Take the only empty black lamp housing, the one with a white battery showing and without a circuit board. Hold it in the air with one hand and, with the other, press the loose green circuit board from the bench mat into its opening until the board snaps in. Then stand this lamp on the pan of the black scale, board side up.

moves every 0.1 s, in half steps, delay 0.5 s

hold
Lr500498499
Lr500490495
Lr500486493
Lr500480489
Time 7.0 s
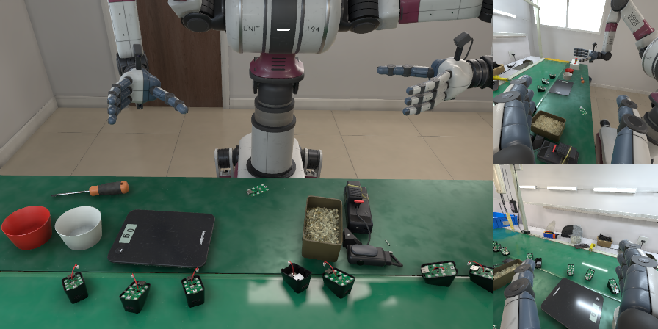C535 R448590432536507407408484464126t500425645i523574647m500574647r477574647e434507484 L582578438401512492492496600126t500576645i523426647m500426647r477426647e668550513

Lr500485491
Lr500487491
Lr500491493
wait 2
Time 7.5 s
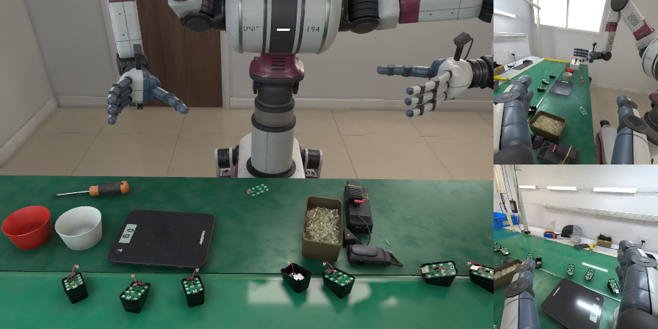C535 R448590432536507407408484464126t500425645i523574647m500574647r477574647e434507484 L582578438401512492492496600126t500576645i523426647m500426647r477412640e668550513

Ri500503499r500503499
Ri500511495r500511495
Ri500517491r500517491
Ri500521487r500521487
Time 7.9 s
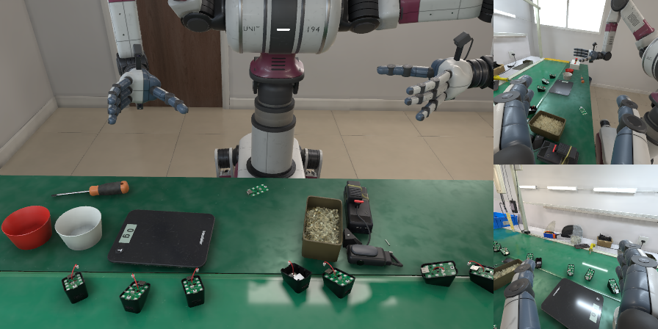C535 R448590432536507407408484464126t500425645i523574647m500574647r477574647e434507484 L582578438401512492492496600126t500576645i523426647m500426647r477399631e668550513

Ri500517489r500517489
Ri500511492r500511492
Ri500507494r500507494
hold
Rt500501500m500499500
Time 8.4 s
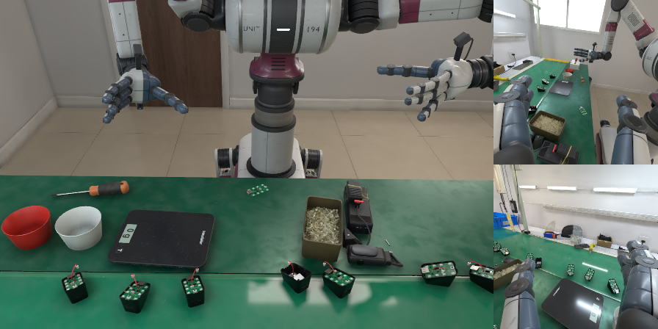C535 R448590432536507407408484464126t500425645i523586641m500574647r477586641e434507484 L582578438401512492492496600126t500576645i523426647m500426647r477398630e668550513

R503502497502500501500t500509500m500491500
R510504495504500501500t500512500m500488500
R527512485510498501500t500511500m500489500
R548524470520498502500t500509499m500490499
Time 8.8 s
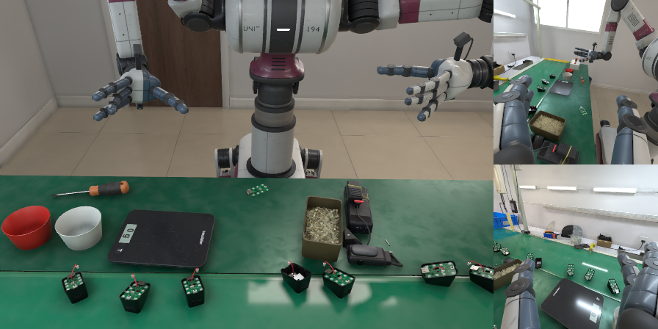C535 R448590432536507407408484464126t500424645i523601631m500574647r477601631e434507484 L582578438401512492492496600126t500576645i523426647m500426647r477398630e668550513

R569534456532498505500t500507499m500489499
R585540446539498507500t500506500m500489500
R592542444544496507500t500507500m500488500e611474497
R592544442546496507500t500507500m500487500
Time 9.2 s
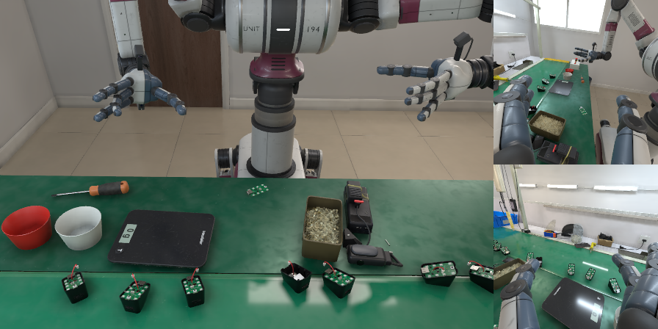C535 R451591430536510407408485463109t500435645i523602629m500562647r477602629e437506484 L581578438401512492492496600126t500576645i523426647m500426647r477398630e668550513

R592544442547498510500t500508500m500488500
R595544440549500512500t500509500m500495500
R595544440550498513500t500509500m500496500
R595546440551498511500t500509500
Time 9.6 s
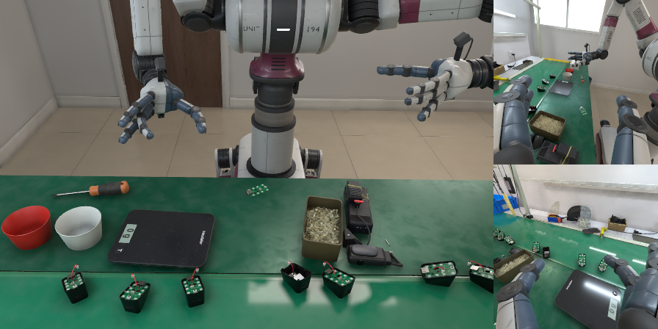C535 R466599421537532413410491458091t500441645i523602629m500551647r477602629e450503482 L582578438401512492492496600126t500576645i523426647m500426647r477398630e668550513

R592546442547500512500t500509500
R591546439542500512500t500500499m500495500
R585546439538500511500t500509499i500498502m500482497r500498502
R573548442535502510500t500501500i500501500m500499500r500501500
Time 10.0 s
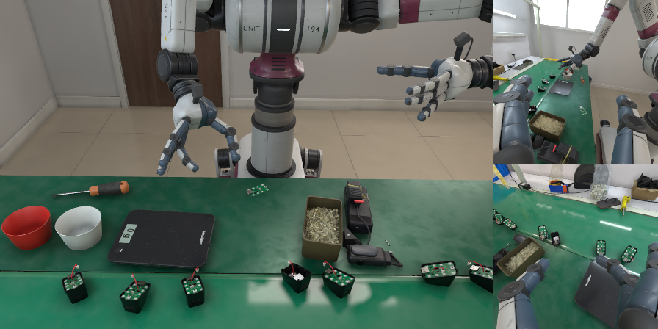C535 R486609409535562430411500455072t500450645i523602629m500539647r477602629e469500482 L582578438401512492492496600126t500576645i523426647m500426647r477398630e668550513

R562560454527500508500t500511499i500498502m500491498r500498502
R551570463515500505500t500502500i500501500m500509501r500501500
R533568472506500502500t500501500e530580469
R518556480e521560479
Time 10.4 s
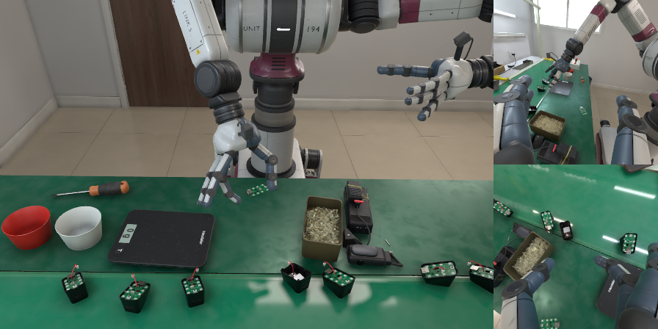C535 R508621395528586457411507456057t500457645i523602629m500532646r477602629e458518468 L582578438401512492492496600126t500576645i523426647m500426647r477398630e668550513

R510538488e514536489
R506520493e510518495
R501508496i500502498r500502498e502506499
R498504499500500500500e502500501
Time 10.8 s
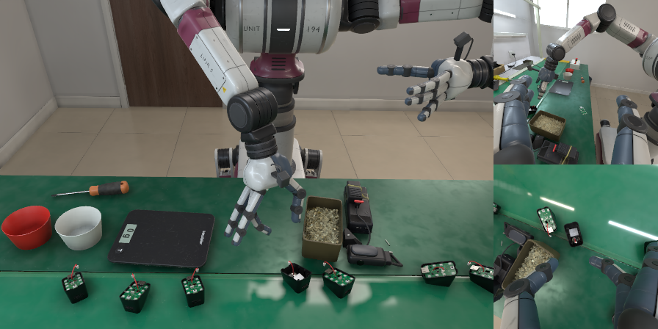C535 R519635387524592470410510458052t500463645i523603629m500533646r477603629e464539458 L582578438401512492492496600126t500576645i523426647m500426647r477398630e668550513

hold
hold
hold
hold
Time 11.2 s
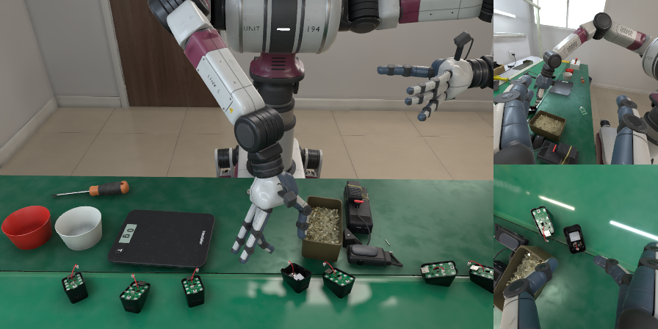C535 R521640385524592470410510458056t500462645i523601631m500536646r477601631e466544456 L582578438401512492492496600126t500576645i523426647m500426647r477398630e668550513

R501506496t500501500i500502498m500499500r500502498
R502514492t500504500i500500499m500493500r500500499
R506532485501502498500t500501500i500502498m500499500r500502498
R509546478t500504500i500502498m500495500r500502498
R511552478500502500500t500499500i500504496m500502500r500504496
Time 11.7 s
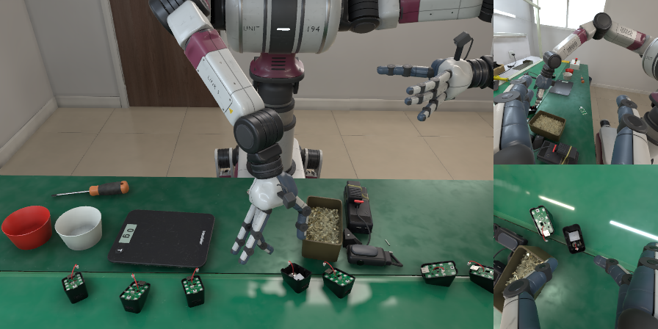C535 R521640385524592470410510458056t500462645i523601631m500536646r477601631e466544456 L582578438401512492492496600126t500576645i523426647m500426647r477398630e668550513

R512550481
R511542484t500499500
R507532490
R504520493
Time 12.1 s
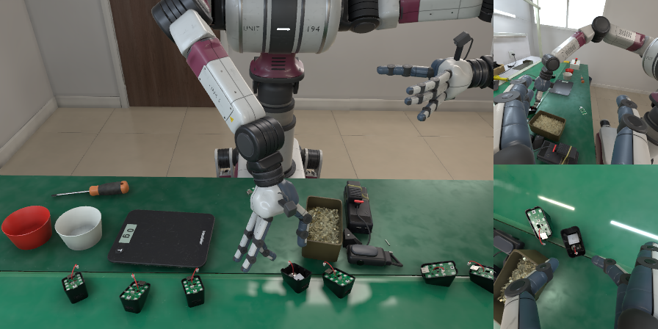C535 R522645383525592470410511458052t500464645i523599632m500533646r477599632e467548456 L582578438401512492492496600126t500576645i523426647m500426647r477398630e668550513

R503510497
hold
hold
R500500500
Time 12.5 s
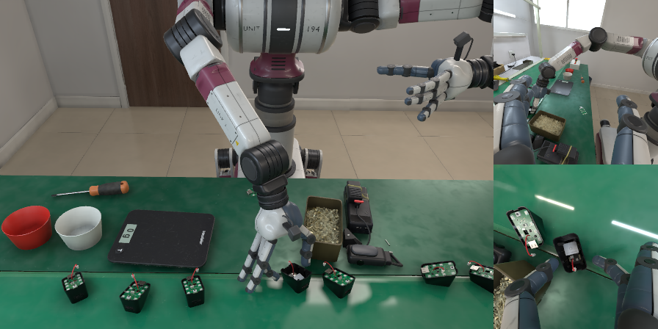C535 R524655379524592470409511459053t500463645i523599633m500534646r477599633e472560454 L582578438401512492492496600126t500576645i523426647m500426647r477398630e668550513

hold
Rt500504500m500496500
Rt500512500m500488500
Rt500512500
Rt500508500m500493500
Rt500505499i500503497m500492498r500503497
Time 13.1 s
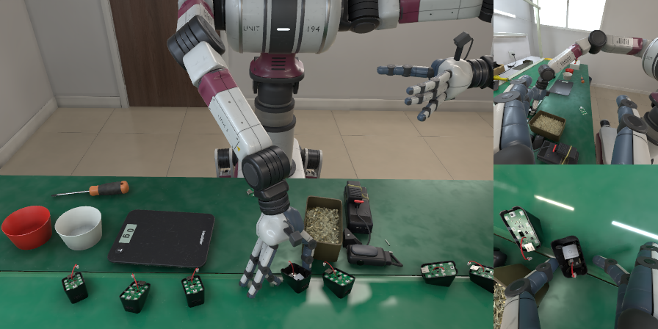C535 R524657378524592470409510459053t500464645i523599633m500534646r477599633e474563454 L582578438401512492492496600126t500576645i523426647m500426647r477398630e668550513

Rt500512496i500501500m500480493r500501500
Rt500520493i500497502m500470487r500497502
Rt500520492i500495504m500470487r500495504
Rt500521492i500494505m500469487r500494505
Ri500493505r500493505
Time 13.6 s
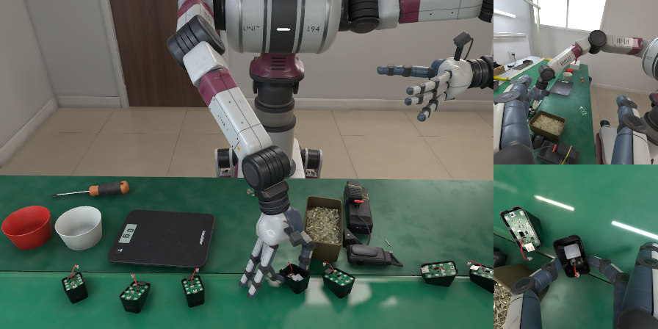C535 R524657378524592470409510459036t500472645i523599633m500526647r477599633e474563454 L582578438401512492492496600126t500576645i523426647m500426647r477398630e668550513

hold
Rt500520493
Ri500496503r500495503
Ri500495503r500494504 Lt500496500i500504500m500504500
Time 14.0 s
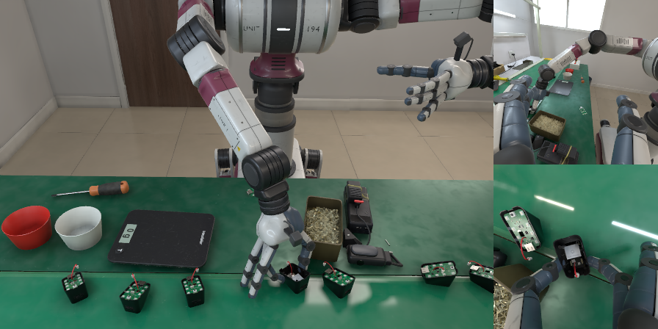C535 R524657378524592470409510459032t500474644i523596635m500524646r477596635e474563454 L582578438401512492492496600126t500576645i523426647m500426647r477398630e668550513

R500498500i500497502 Lt500488500i500512500m500512500
R499492502i500500499 Li500512500m500512500
R497476503i500499500r500497502 Lt500490500i500511500m500511500
R494460507 Lt500492500i500511500m500511500
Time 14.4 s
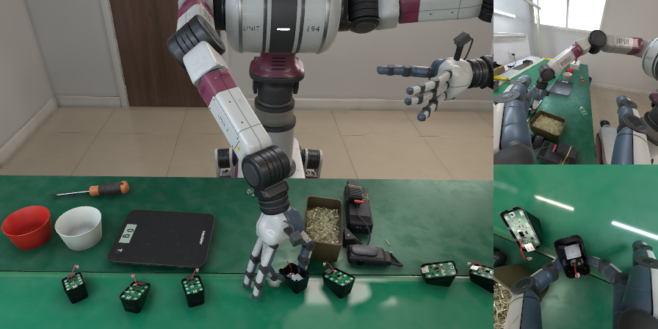C535 R524657378524592470409510459031t500474644i523589640m500524646r477591639e474563454 L582578438401512492492496600126t500576645i523426647m500426647r477398630e668550513

R493442508500498500500i500495502 Li500511500m500511500
R492428512501492502500e474442505 Lt500494500i500511500m500511500
R493414517502478507500i500495502e469444506 L500502500t500494499i500511500m500511500
R498410522503466511500i500496502e472448509 L501508498501498496500t500492499i500511500m500511500
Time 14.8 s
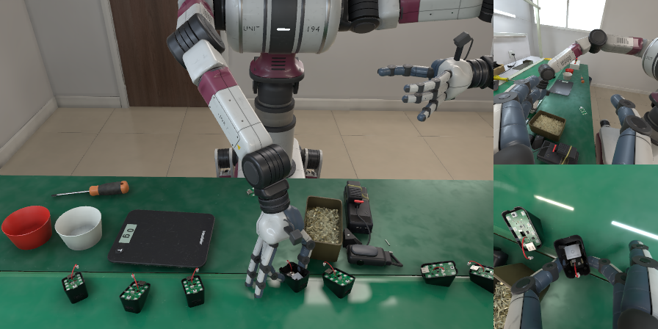C535 R524656379524592470409510459031t500474644i523585642m500524646r477586642e474562454 L582578438401512492492496600109t500565645i523438647m500438647r477398630e668550513

R515422536503456511500 L501524496500496485500t500492499i500511500m500511500
R537444553504448514500 L502546492501494475500t500491500i500505500m500505500
R559464569506444514500 L502572486503490461500t500490500i500505500m500505500
R572474580507442512500 L503590482504486451500t500490500i500504500m500504500
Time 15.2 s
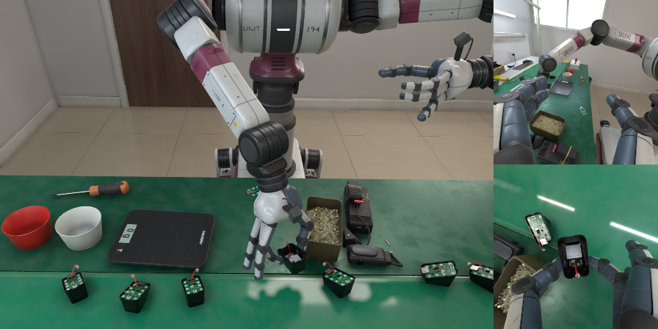C535 R523642381524593471411509455030t500475644i523581644m500523646r477586642e470552455 L582578438401512492492496600090t500558646i523451647m500451647r477398630e668550513

R578478583505442510500 L503598482503484449500t500490500
R579482586506442508500 L499596483503486455500t500499500i500503500m500503500
R579482586507442506500e532498503 L486584483501490467500t500492499i500509499m500509499r500502501
R578482583505442504500e531504501 L473570484502494480500t500499500i500501500m500501500r500500499
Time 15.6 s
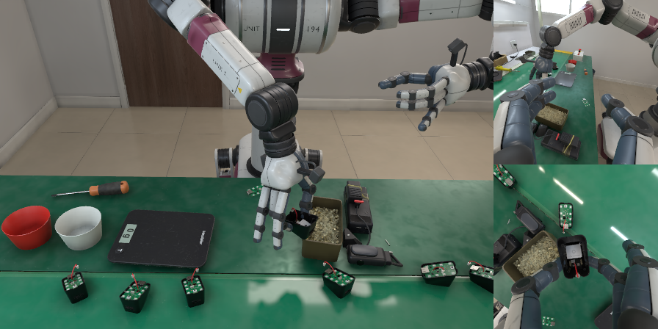C535 R527628390523595480430502428030t500475644i523578645m500523646r477586642e466541457 L582586436404525489488496599071t500549645i523461647m500461647r477398630e668549513

R570484575506448502500 L460556486t500490499i500505499m500505499r500501500
R559486563506456502500 L453544488t500498500i500496500m500496500r500498498
R540490541504472499500 L455534489r500498498
R520496523502486499500 L463526491r500495495
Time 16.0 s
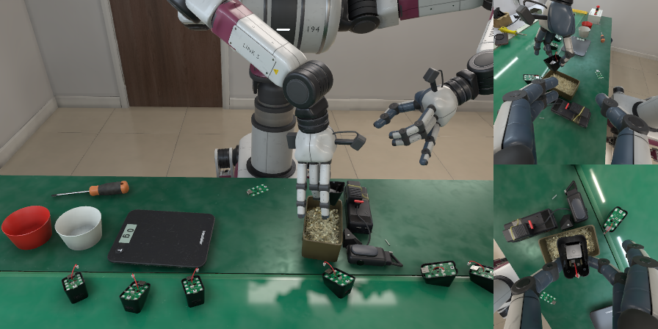C535 R544623408522597494466501406030t500475644i523577645m500523646r477586642e473537459 L582607432419555482477499597059t500541645i523465647m500465647r477398630e664541508

L471520493
L480514496
L488508497
L494504498
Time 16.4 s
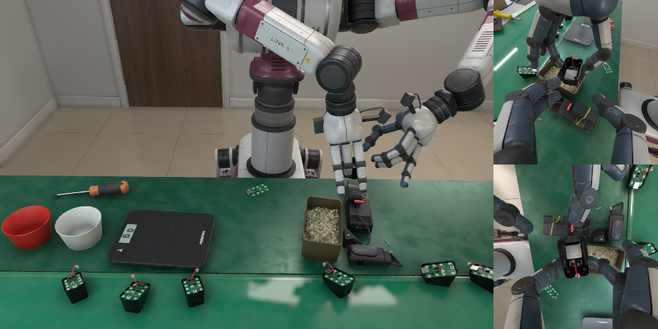C535 R558620424520598505503504400030t500475644i523577645m500523646r477586642e481537460 L573619429422560481476500597051t500536645i523467646m500467646r477403634e657541494

hold
R500500500500498500500
hold
R500498500500500500500
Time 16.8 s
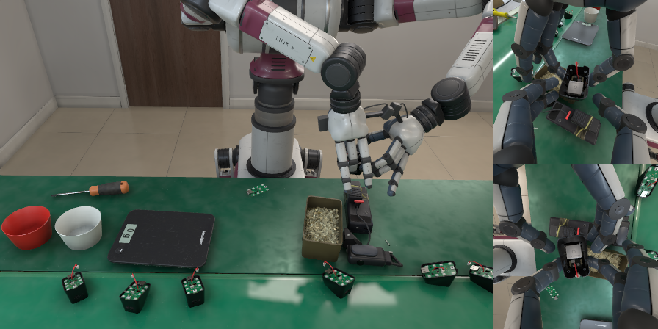C535 R559620426520598506505505400030t500475644i523577645m500523646r477586642e481537460 L568622428422560481476500597053t500536645i523465646m500465646r477402634e655542490

hold
hold
hold
L499502498505508504500t500496500i500504500m500504500
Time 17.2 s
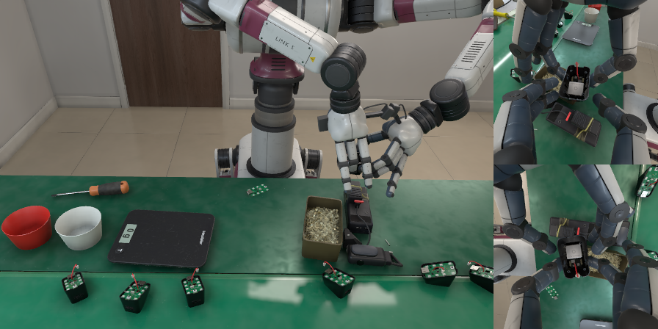C535 R559620426520598506506505400030t500475644i523577645m500523646r477586642e481537460 L568623428422560480475500597053t500536645i523465646m500465646r477402633e655543490

L497502495508516509500t500488500i500512500m500512500
R501502498 L500502494508516509500i500512500m500512500
L499502496505510506500t500495500i500504500m500504500
L498500499503504503500t500494499i500504499m500504499r500496497
